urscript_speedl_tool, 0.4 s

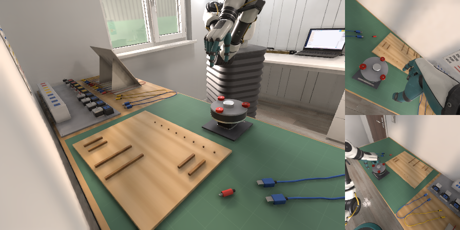R 162 154 677, 0 100 1, -76 0 -65, 49, tips 15 3 124, 15 90 125, 6 43 74, -10 40 66, -21 39 60. Base. Camera 387, -4 48 88, 100 9 0

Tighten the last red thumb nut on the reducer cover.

halt
